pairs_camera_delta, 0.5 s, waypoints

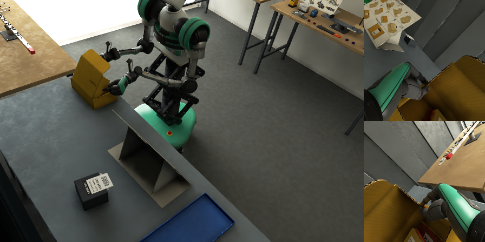R -580 -309 1853, -33 78 -54, -94 -30 14, 0, tips 14 38 124, 17 54 126, 6 45 63, -10 43 56, -22 42 51. L -430 -179 1750, -96 25 -9, -24 -69 68, 0, tips 15 -39 124, 17 -55 127, 6 -45 63, -10 -43 56, -22 -42 51. Base. Camera 2059, 12 -71 -70

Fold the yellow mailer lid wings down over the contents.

R: position x=+3 y=+12 z=+14 rotation rx=+0.0 ry=-0.2 rz=-1.1 thumb thumb_x=+4 thumb_y=+20 thumb_z=-8 index index_x=+3 index_y=-22 index_z=-10 middle middle_x=+0 middle_y=+0 middle_z=+0 ring ring_x=+0 ring_y=+0 ring_z=+0 little little_x=+0 little_y=+0 little_z=+0 | L: position x=-1 y=+10 z=+18 rotation rx=+0.6 ry=+2.0 rz=+1.0 thumb thumb_x=+3 thumb_y=-21 thumb_z=-8 index index_x=+4 index_y=+24 index_z=-10 middle middle_x=+0 middle_y=+0 middle_z=+0 ring ring_x=+0 ring_y=+0 ring_z=+0 little little_x=+0 little_y=+0 little_z=+0 | base forward=+0 left=+0 turn_left=+0.0
